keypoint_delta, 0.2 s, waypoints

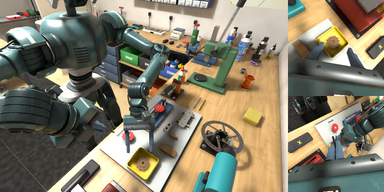R -116 348 267, 34 82 47, 63 -56 54, 3. L 1 485 289, 5 80 -60, -100 0 -8, 72. Base. Camera 557, 2 64 77, 100 -3 0

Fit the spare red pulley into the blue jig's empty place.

R500500500503497503497502498 L488499546481501513481501488 B500500500
